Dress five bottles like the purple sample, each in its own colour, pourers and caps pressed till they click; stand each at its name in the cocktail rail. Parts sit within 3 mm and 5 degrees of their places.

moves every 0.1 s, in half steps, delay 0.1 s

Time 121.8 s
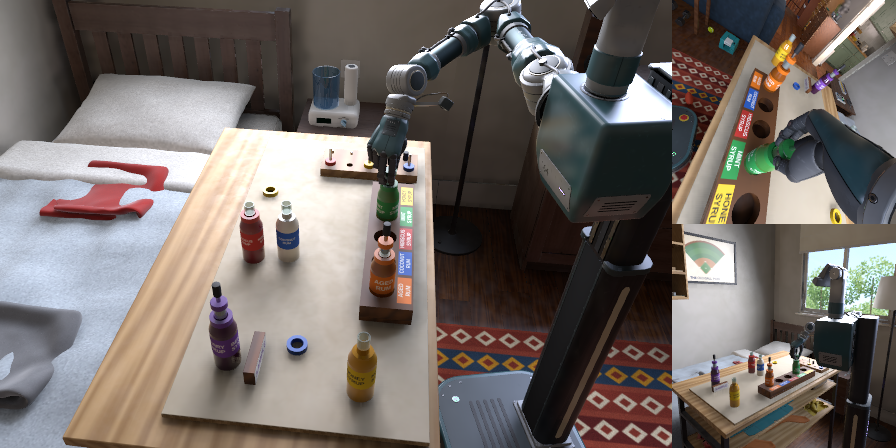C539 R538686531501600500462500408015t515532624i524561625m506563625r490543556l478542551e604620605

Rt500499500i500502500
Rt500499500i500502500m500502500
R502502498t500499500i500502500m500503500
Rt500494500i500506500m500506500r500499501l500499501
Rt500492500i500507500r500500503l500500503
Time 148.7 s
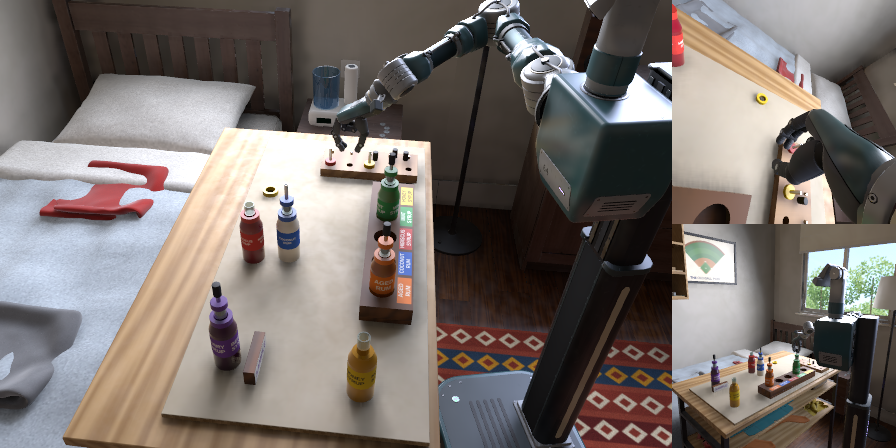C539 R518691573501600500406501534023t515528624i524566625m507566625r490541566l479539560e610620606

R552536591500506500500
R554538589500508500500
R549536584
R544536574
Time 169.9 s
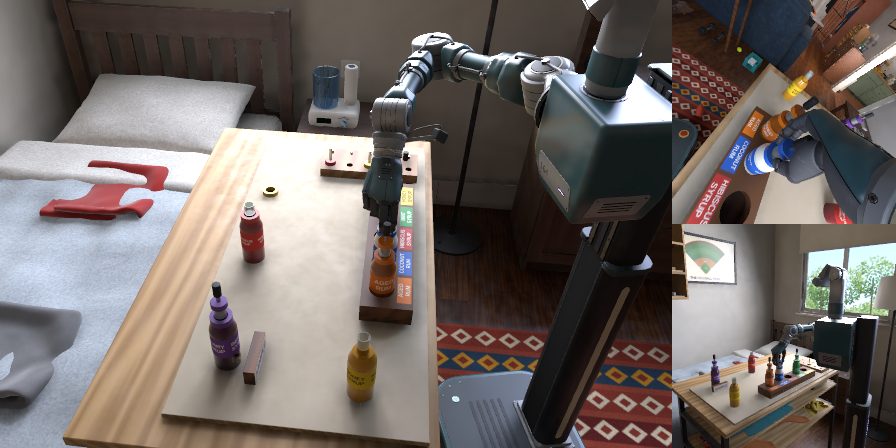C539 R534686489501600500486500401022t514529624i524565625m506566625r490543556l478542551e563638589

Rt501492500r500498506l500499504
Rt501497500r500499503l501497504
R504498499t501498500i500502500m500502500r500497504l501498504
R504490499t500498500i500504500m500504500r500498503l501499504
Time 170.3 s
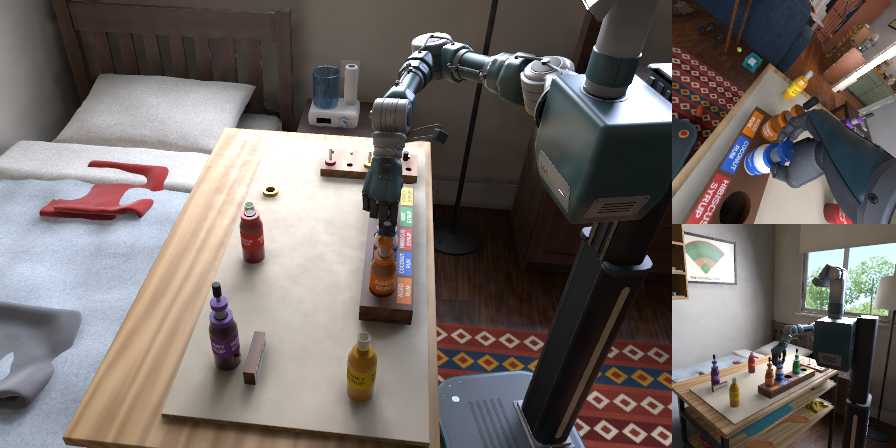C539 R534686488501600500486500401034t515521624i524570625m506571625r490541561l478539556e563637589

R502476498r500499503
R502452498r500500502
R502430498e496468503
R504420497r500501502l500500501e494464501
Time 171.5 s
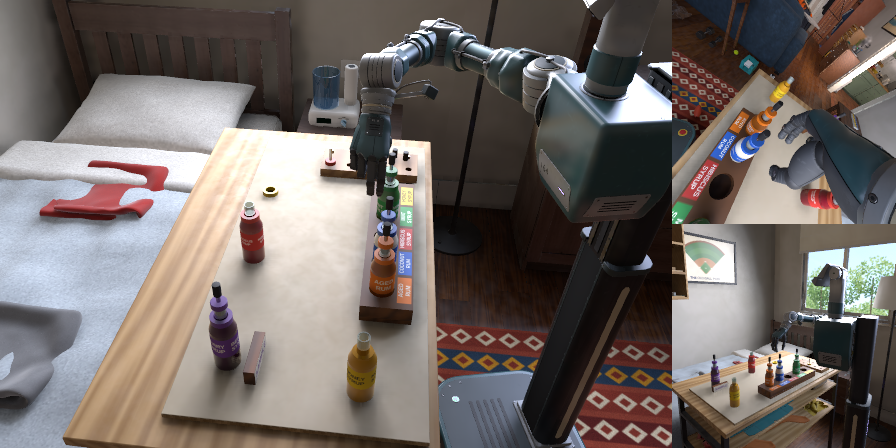C539 R524667499501600500481500402047t515516624i524578625m506578625r490540566l478539560e567630593

R439536566500530500500
R432540571502528500500
R430540573502526500500
R431540575500526502500
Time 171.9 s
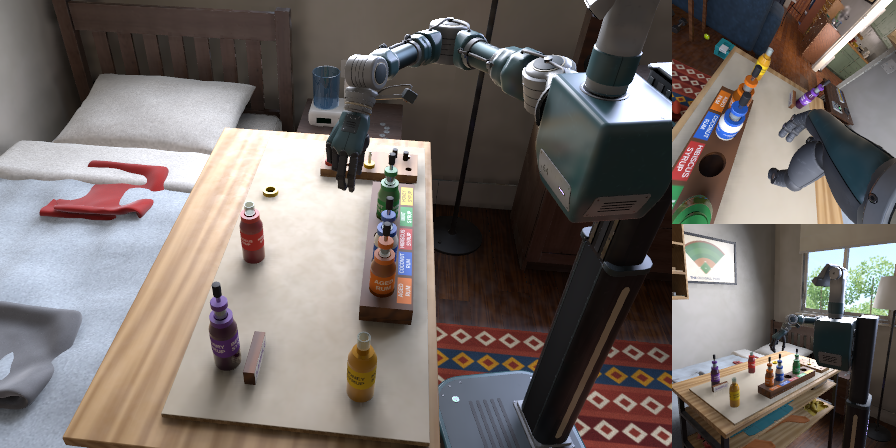C539 R511674513502600500461501408051t515514624i524580625m506580625r490540566l478539560e573631596

R433540575500524502500
R433540575502524502500
R432540573502524500500e496498499
R432540573500524500500e491504495
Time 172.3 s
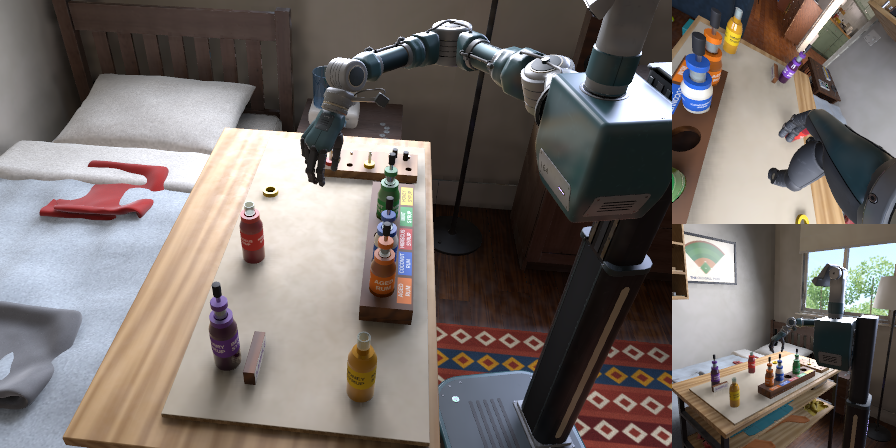C539 R497683529501600500446501416051t515514624i524580625m506580625r490540566l478539560e574632596

R430538573500524502500e489508494
R433540575502524502500
R433538575502526502500
R436540570500528500500
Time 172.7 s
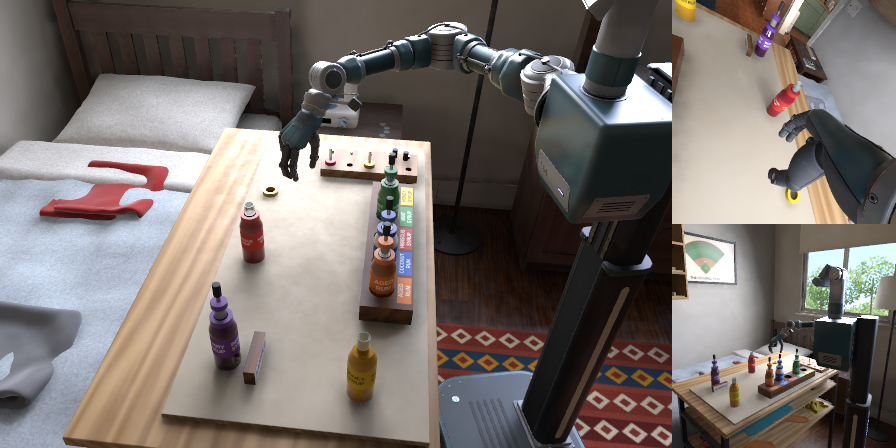C539 R482691544502600500432501427051t515514624i524580625m506580625r490540566l478539560e570634594

R439540566500532502500
R446538557502530502500
R453538552502524502500
R457546547500514500500
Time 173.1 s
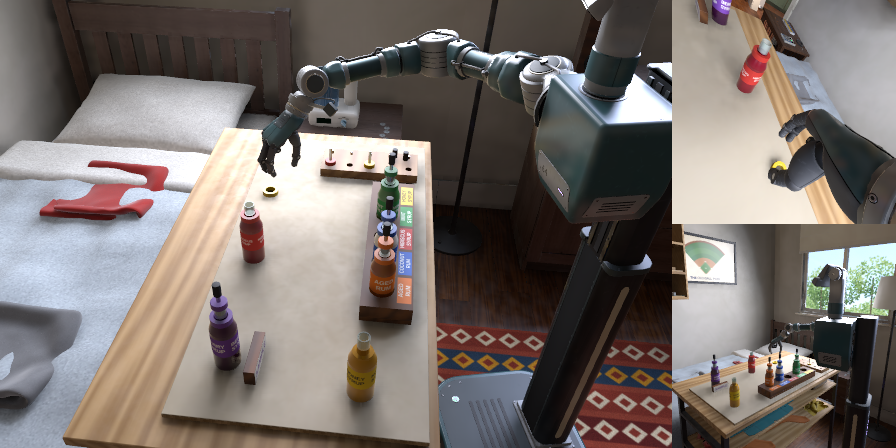C539 R469699558502600500418501442051t515514624i524580625m506580625r490540566l478539560e565638590

R460554544500506500500
R470552531
R486544514502502502500
R496526503
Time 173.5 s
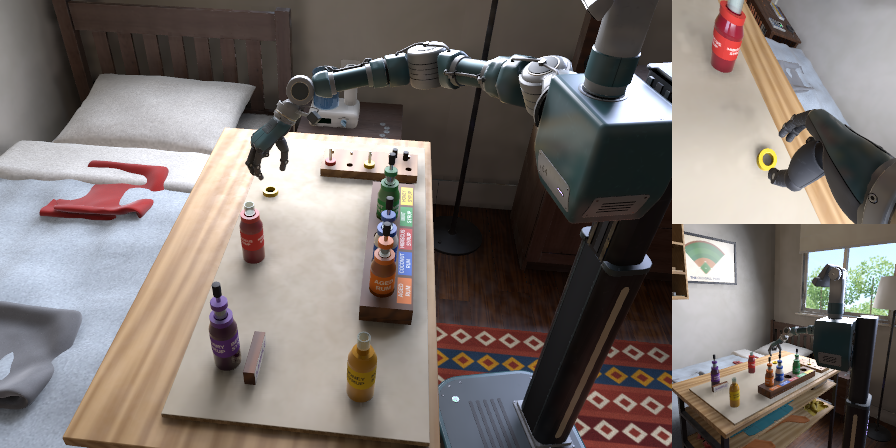C539 R462709566502600499416502446051t515514624i524580625m506580625r490540566l478539560e559644585

R502514500
hold
hold
hold
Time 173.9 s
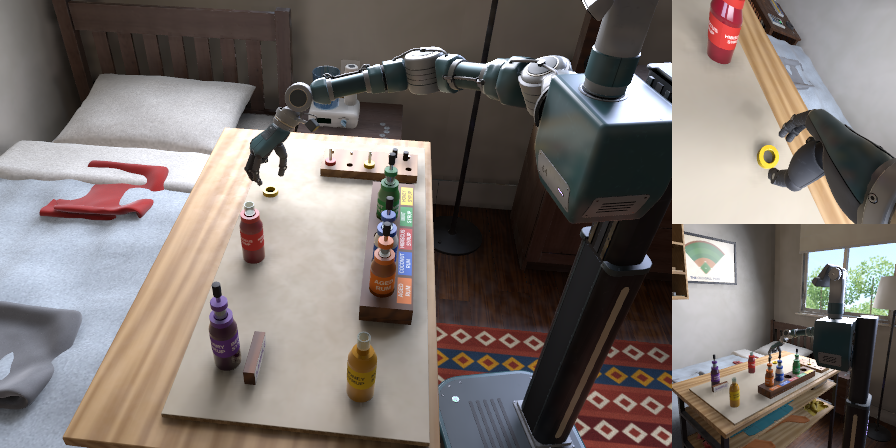C539 R461712566501600500416501446051t515514624i524580625m506580625r490540566l478539560e559645584

hold
hold
hold
R502498498
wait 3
R504508497
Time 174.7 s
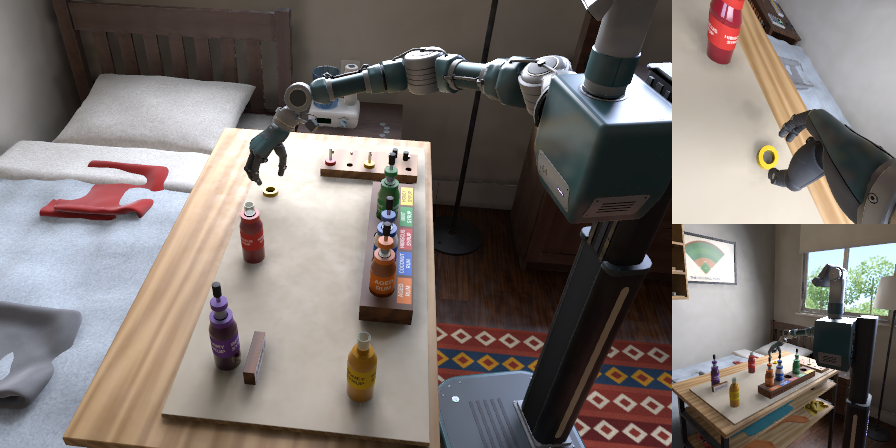C539 R461712566501600500416501446051t515514624i524580625m506580625r490540566l478539560e559644584

R504520497e497502494
R504536499e490508489
R502542500
R504540499
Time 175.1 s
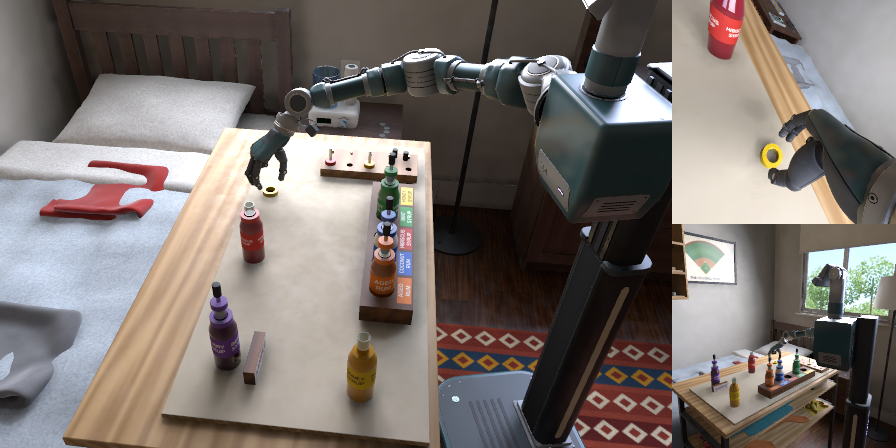C539 R461718566502600500416501446051t515514624i524580625m506580625r490540566l478539560e558646583

R504528497500500502500
R502514498
R502506498t500504500i500497500m500497500
R502502498t500506500i500495500m500495500
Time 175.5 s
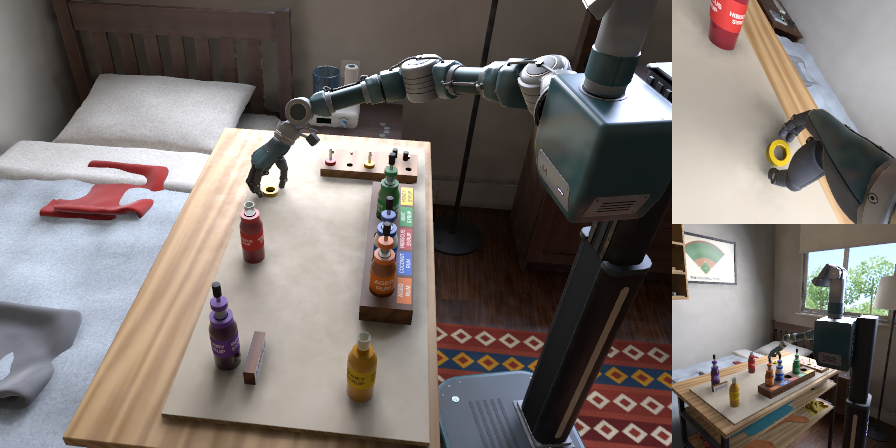C539 R461722566501600500416501446050t515514624i524579625m506579625r490540566l478539560e558648581

R504502497t500506500
Rt500505500i500495500m500495500
Rt501500500i500499500m500499500
Rt500504500i500498500m500498500r500500499l501500499
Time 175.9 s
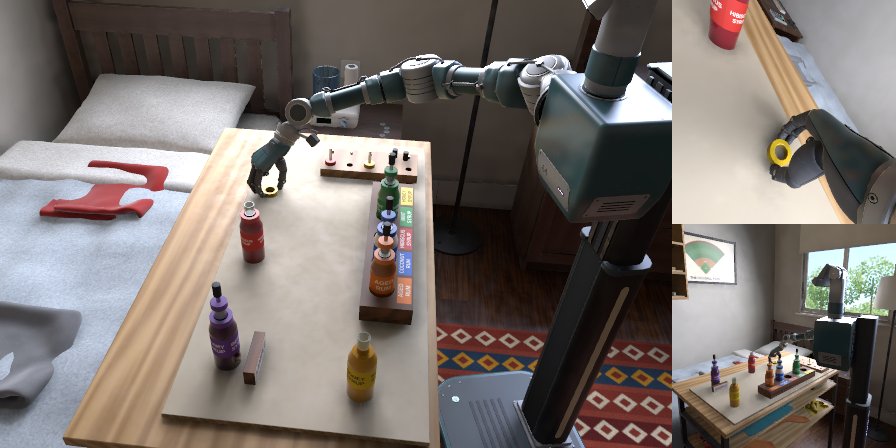C539 R461722566501600500416501446039t515520624i524574625m506574625r490540566l478539560e558649582

Rt501510498i500496499m500496499r500500497l501500497
Rt501515497i499493499m500493498
R504492497t501513497i499493499r500500497l501500497
R505484493i499492499m500493499r500500497l501500497
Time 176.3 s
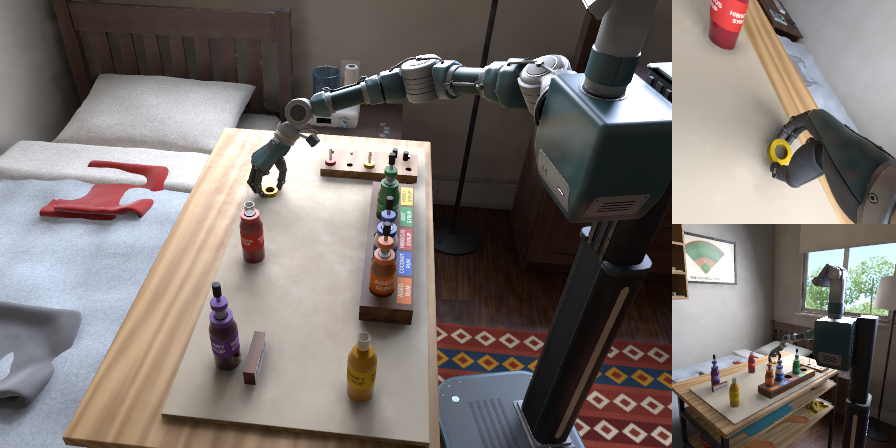C539 R461722566501600500416501446035t515523624i524573625m506573625r490540563l479539557e558648582

R511480476
R519482455r500500497l500500498
R529478427500498500500t501513498m500493498r500500497l500500498
R535474410
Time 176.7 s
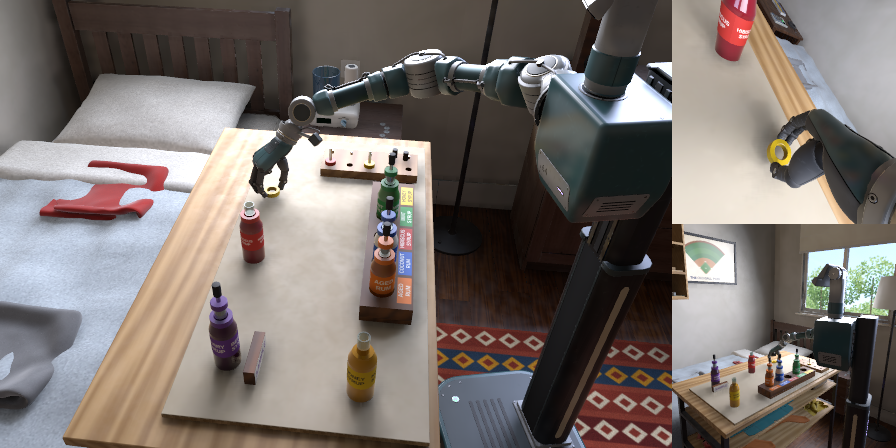C539 R465718558501600500416501446035t515522624i524572625m507572625r490540560l479539554e561645585

R539470399500498500500r500501497l500501498
R541470397e503476510
R541470397498498500500t500511498i499495499m500495499e497478505
R541472397t500509498m500496499r500501499l500501499
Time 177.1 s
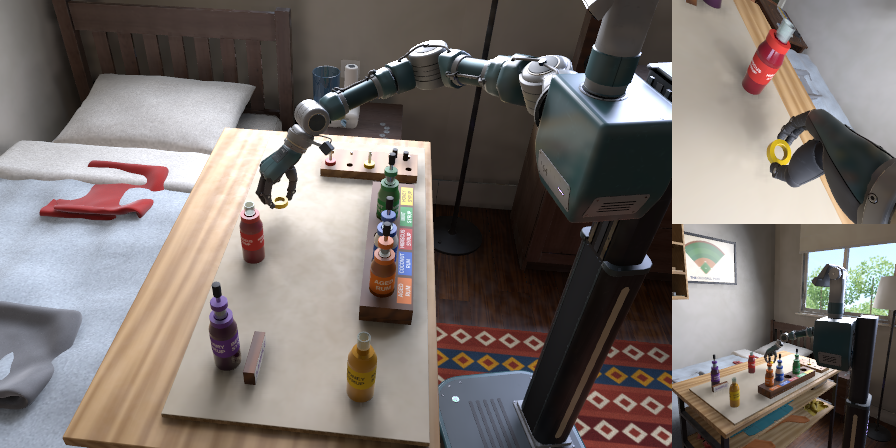C539 R472712537500600500416501445035t515522624i524572625m507572625r490541557l479540552e562641587

R541472397500498498500t500507499i500496500m500497499
R541470395r499502499l500501499
R541470397l500501500
R541470397498498500500t500506499i499497499
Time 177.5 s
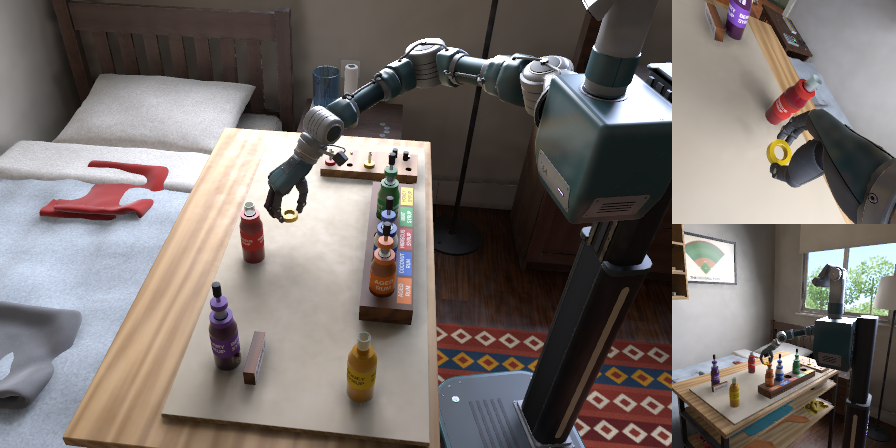C539 R480706516501600500417501444036t515522625i524572626m507572625r490543556l478541551e559640585

R541470397t500505499m500498499r500500501l501500501e470496474
R541472397500498500500t500504499i499498499m500499499r500499502l501499502
R541472397t501506499m500498499r500499503
R541472397t501510498i500495499m500496499r500500501
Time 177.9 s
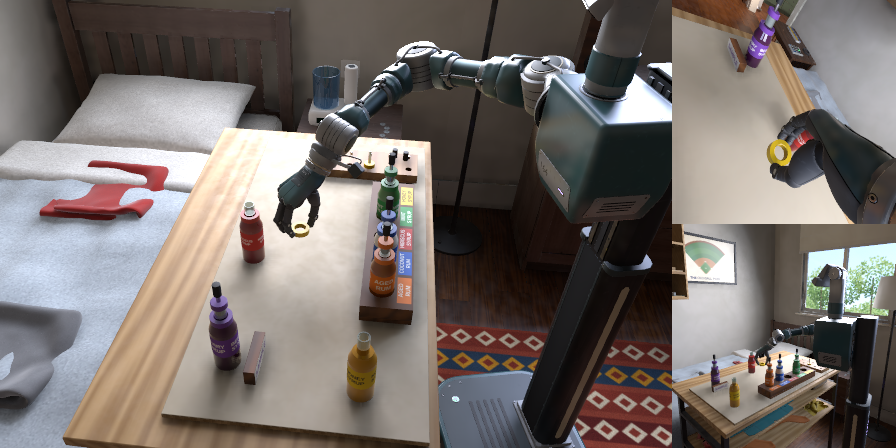C539 R488699495501600500418501443037t515521624i524573625m507573625r490542558l479541553e552641579

R539470397500498500500t501514497i499493499m500494499
R541472397r500501498l500501499
R541470397500498500500t501514497i499492499m499493498l500501498e454496440
R541470397500498500500r500501498e453492432
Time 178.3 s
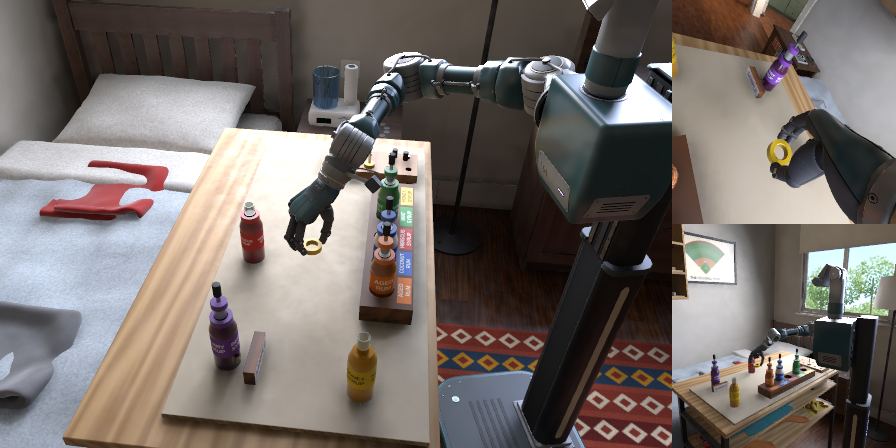C539 R496693475501600500418501442035t515522624i524572625m506572625r490543557l478542552e543643567

R541470397
R541472397500498500500
R539472397500498500500
R539472399500498500500e464488410
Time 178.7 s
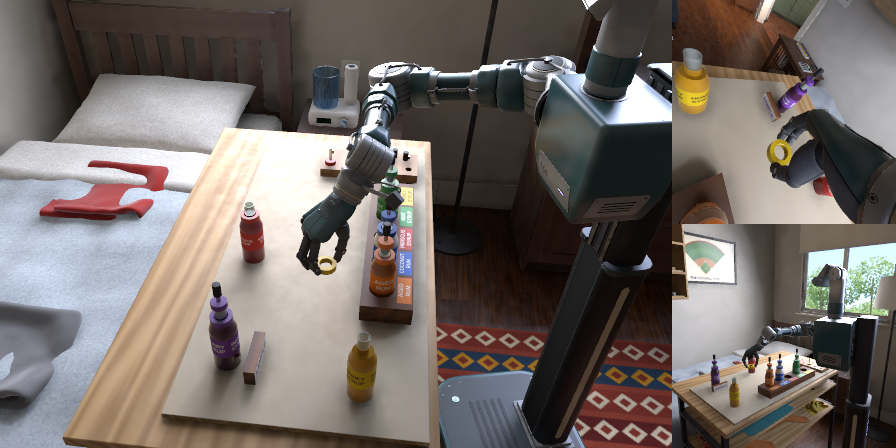C539 R504687454501600500419501441035t515522624i524572625m506572625r490543556l478542551e534643551

R541472399500498500500e468482408
R541470397500498500500
R541472397500498500500
R541474397500498500500
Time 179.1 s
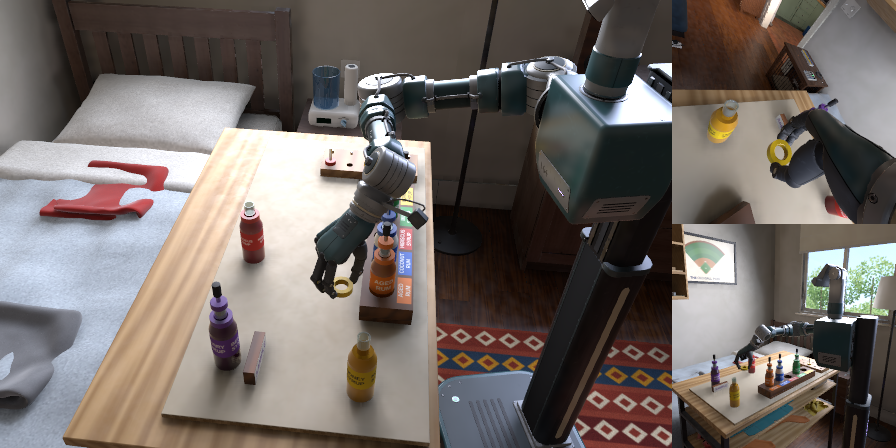C539 R512681433501600500420501440035t515522624i524572625m506572625r490543556l478542551e529640531

R540478403500498500500
R537480409e498484409
R528490429e501484429
R521500450
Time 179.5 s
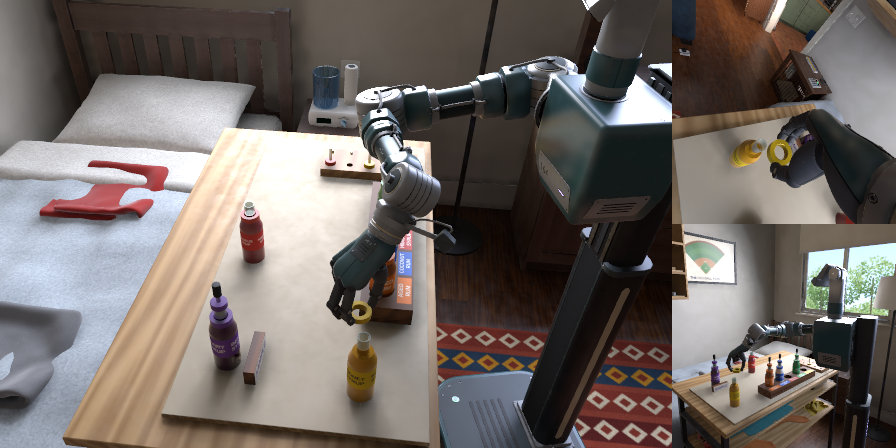C539 R519677415501600501420501440035t515522624i524572625m506572625r490543556l478542551e528638512

R511508476
R505510493
hold
hold
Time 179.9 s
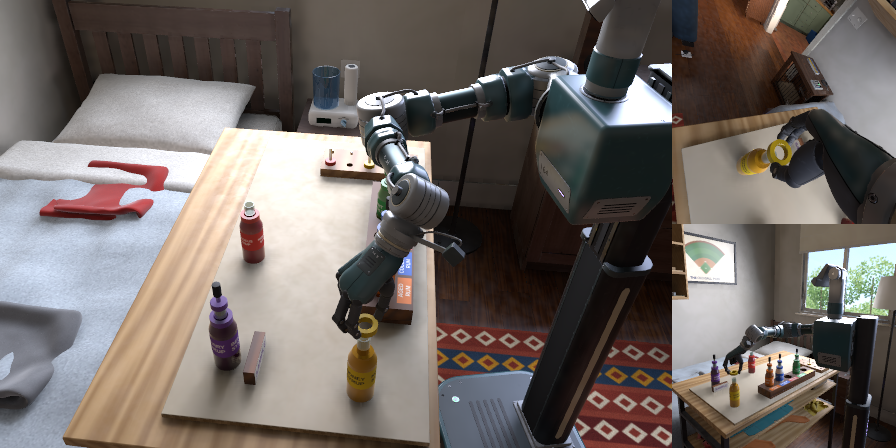C539 R520678412501600501420501440035t515522624i524572625m506572625r490543556l478542551e529638509

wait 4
R502504500
hold
hold
hold
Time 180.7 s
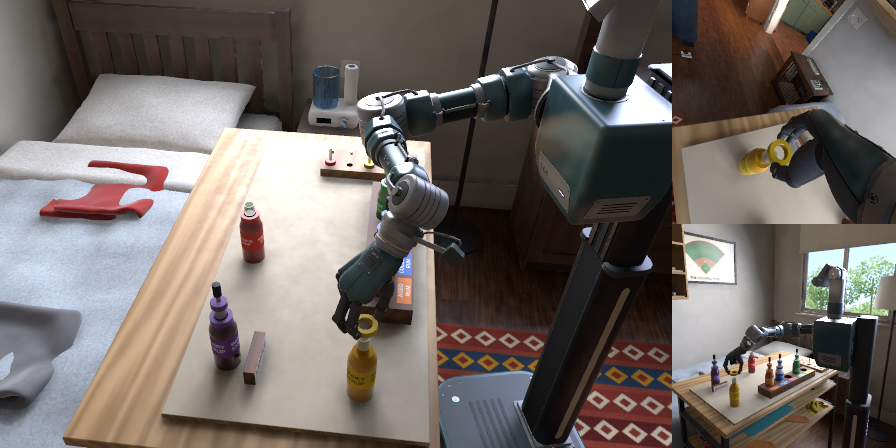C539 R520678412501600500420501440035t515522624i524572625m506572625r490543556l478542551e529639509

R502510500
R502520500
R502528500
R502532498
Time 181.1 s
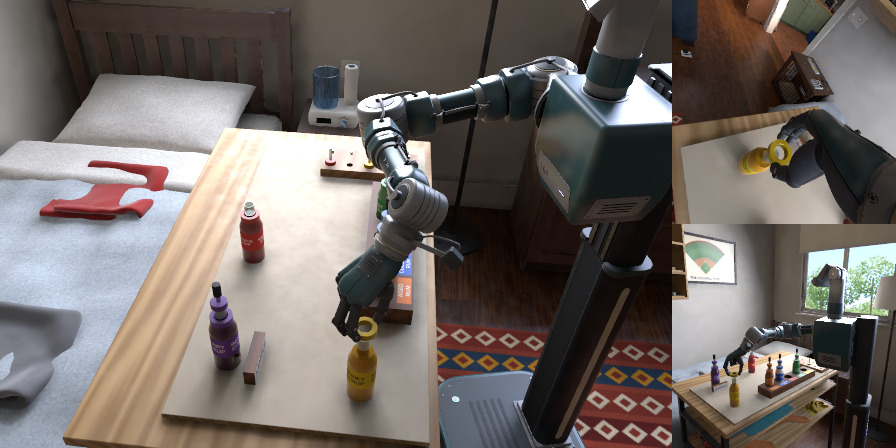C539 R520682412501600500420501440035t515522624i524572625m506572625r490543556l478542551e529640509

R502534498
R502536500
R502538500
R502538500
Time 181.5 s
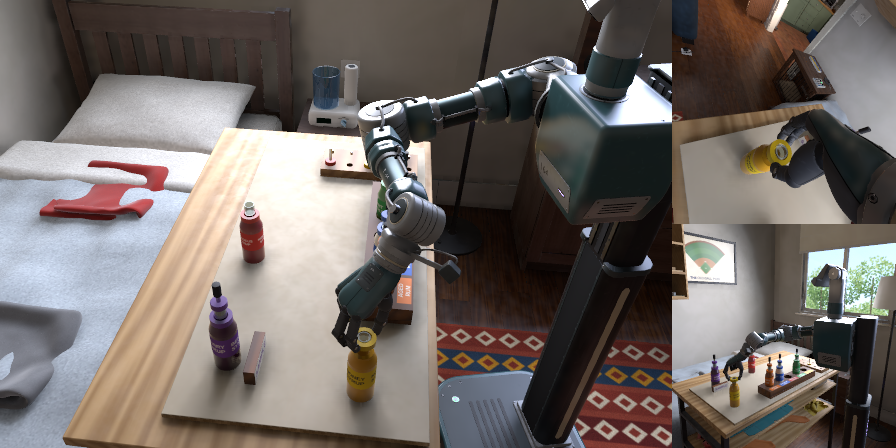C539 R520688412501600500420501440035t515522624i524572625m506572625r490543556l478542551e530644510

R502532500
R502518500
R502508500
Rm501494499
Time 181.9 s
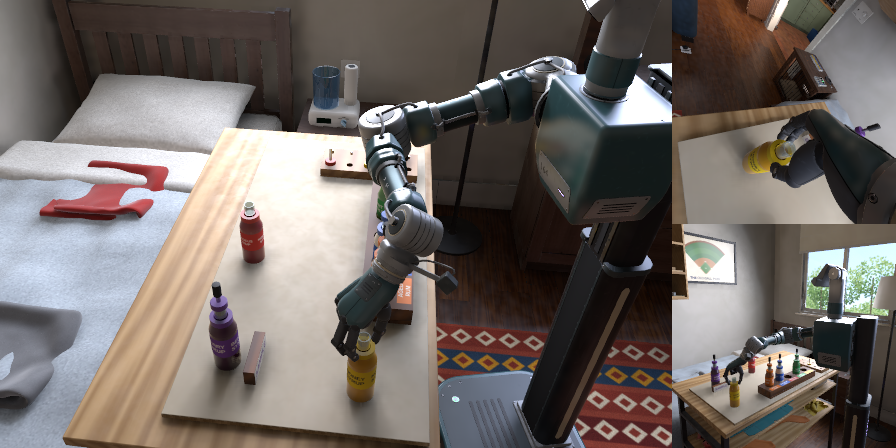C539 R520693412501600500420501440035t515522624i524572625m506572625r490543556l478542551e530647510

hold
hold
Rt500507499i499496499m500497499
R502498500t500501500i499500500m499500500
R502488500t500499500i500501500m499501500e496482499
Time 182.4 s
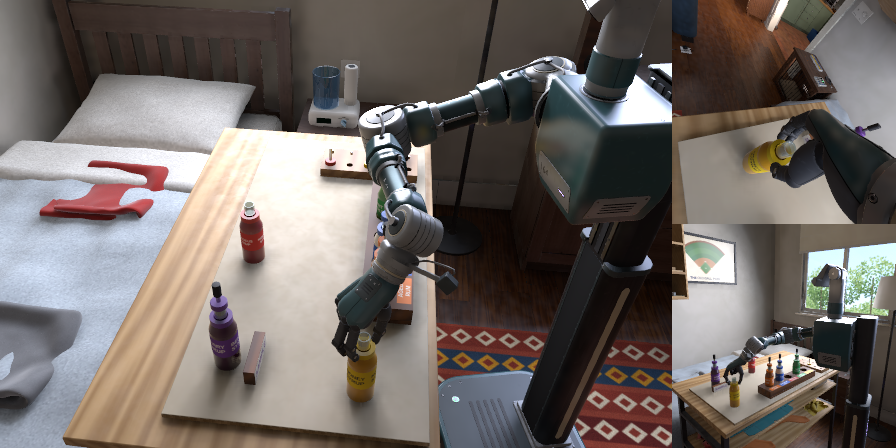C539 R520693412501600500420501440036t515521624i524573625m506572625r490543556l478542551e530647510

R502472500t500499500i500502500m500502500
R502446500t500498500i500502500m500502500
R502424502t500497500i500503500m500503500
R503412520
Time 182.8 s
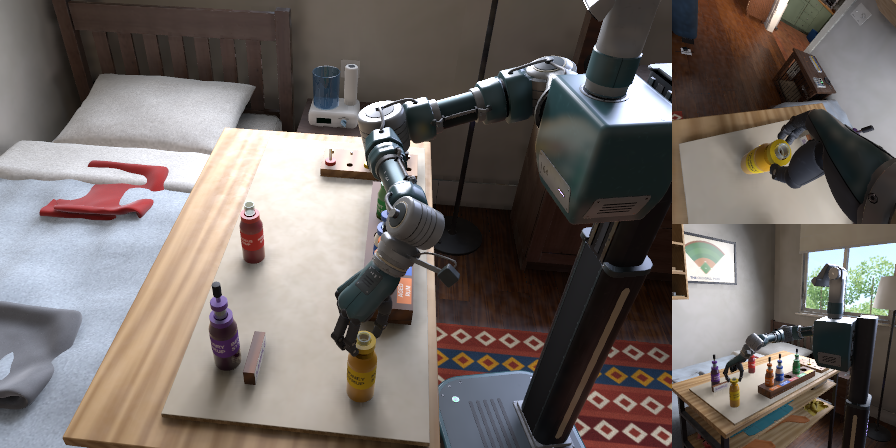C539 R520685412501600500420501440040t515520624i524575626m506575625r490543556l478542551e529641510

R504414542500502500500r500500503l500500502e487446534
R505430570500506500500t500499500r500498506l500499503
R508448590500508500500t500501500i500499500m501499500r500497509l501497508
R508470604500516500500i500498500m501498500r500499504l501498504
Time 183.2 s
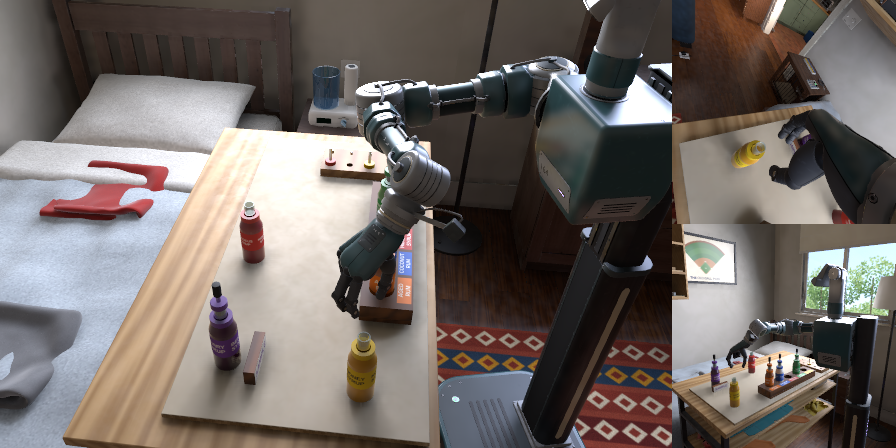C539 R520669422501600500419501442044t515518624i524577626m506577625r490542561l478541554e527633521

R507482610500522500500r500500502
R507494612502522500500r500500502l500500502
R509498614502518500500r500500502l500500502e519492596
R509500614502516500500r500500502e526494603
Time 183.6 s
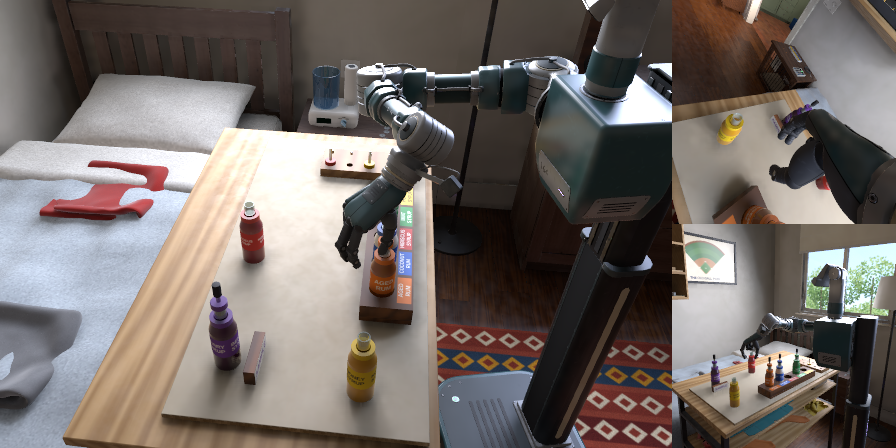C539 R521665445500600500412500453041t515519624i524575626m507575625r490541565l479539558e529633540

R507500614502514500500e534492604
R507500614502514500500e543494607
R507500614502514500500e552492605
R509498612500514498500e563494608
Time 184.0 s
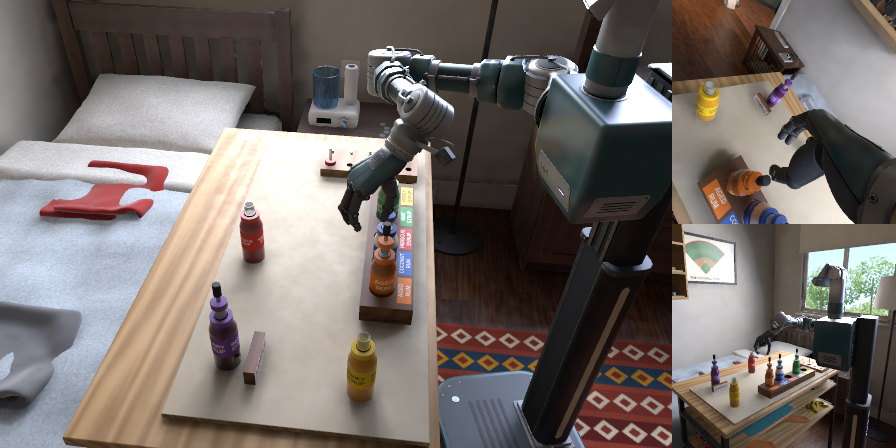C539 R522664469500600500407500463041t515519624i524575626m507575625r490541566l478539559e538633562

R509500612500514498500e574490604
R507498612502516500500e582486603
R507498614502516500500e596482597
R507498612500514500500e609482593
